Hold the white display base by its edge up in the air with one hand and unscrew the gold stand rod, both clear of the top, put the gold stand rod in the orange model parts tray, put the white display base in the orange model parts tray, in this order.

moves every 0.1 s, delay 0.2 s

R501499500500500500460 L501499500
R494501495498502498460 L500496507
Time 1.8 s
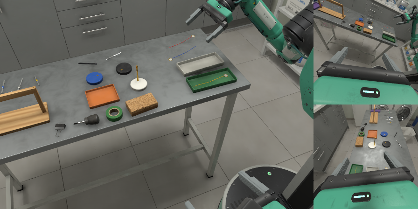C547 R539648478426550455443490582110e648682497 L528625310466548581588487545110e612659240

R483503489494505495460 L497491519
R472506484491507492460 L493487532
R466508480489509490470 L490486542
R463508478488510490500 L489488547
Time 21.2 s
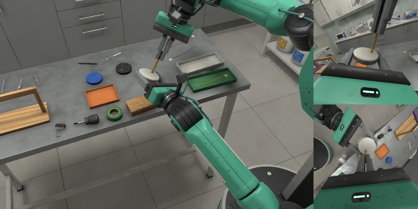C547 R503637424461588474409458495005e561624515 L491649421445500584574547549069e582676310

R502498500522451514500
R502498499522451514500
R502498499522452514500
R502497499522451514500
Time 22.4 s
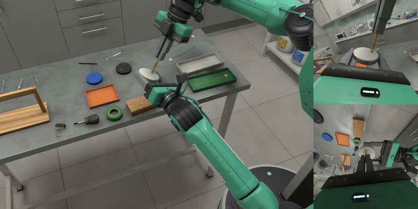C547 R502637424461588474575515436006e562623516 L491649421445500584574547549069e582676310

hold
R502497499500500501512
hold
hold
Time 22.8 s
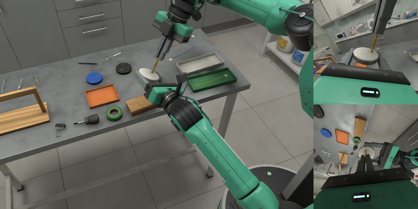C547 R502637424461588474576516437007e562623516 L491649421445500583574547549069e582676310

R502499500
R502500500498504499500
R502499499491521494500
R501499499482538489500
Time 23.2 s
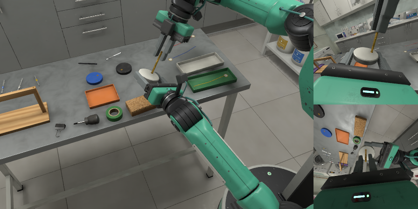C547 R503636424461588474575515436017e562622516 L491649421445500583574547549069e582676310

R501499499478547486500
R502499500478549486500
R502498499478549486500
R501499499478549486500
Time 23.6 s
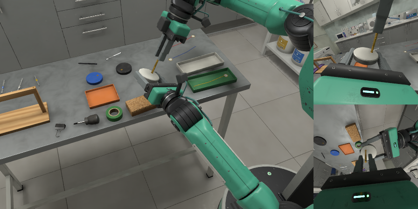C547 R503636424461588474520481404018e562623516 L491649421445500583574547549069e582676310

R501499499478549486500
R502499499477549486500
R502499499477549487500
R502499500478548487500e501497500
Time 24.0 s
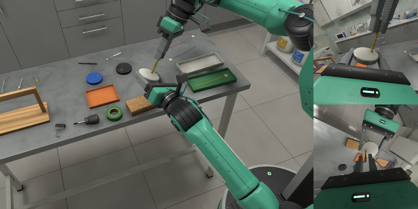C547 R503637424461588474446455428018e561624515 L491649421445500583574547549069e582676310

R502498499478548486500
R501498499478549486500
R501499499478549486500
R501499500477549486500
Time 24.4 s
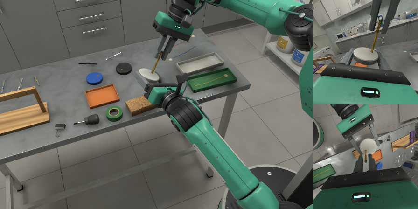C547 R503636424461589474408462510018e561624515 L491649421445500583574547549069e582676310

R502499500477549487500
R502499499478549487500
R502499499478548486500
R501499499478549486500
